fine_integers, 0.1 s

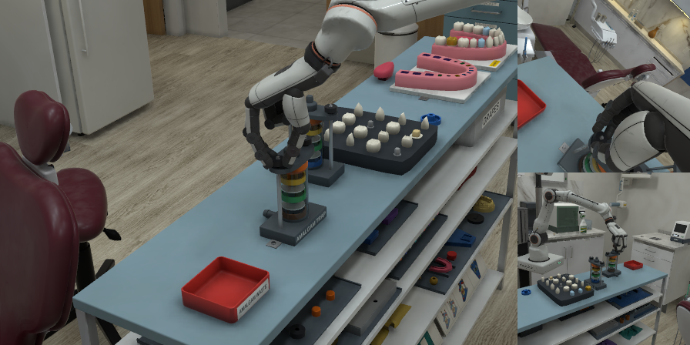R 717 58 178, -2 -1 -100, 97 -24 -1, 13, tips 24 49 176, 35 83 178, 9 84 177, -14 58 83, -30 57 75. Base. Camera 558 1311 802, 14 -88 -46, -99 -13 -5
71711,5785,17756,-24703,-19340,252,1334,2354,4906,17584,3507,8310,17804,871,8429,17695,-1369,5785,8310,-3025,5747,7487,0,0,0

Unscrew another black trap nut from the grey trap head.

71787,5722,17757,-22281,-22031,94,0,2436,8196,16279,3082,6556,17117,815,6806,16974,-1469,5867,8046,-2999,5788,7382,3,0,0
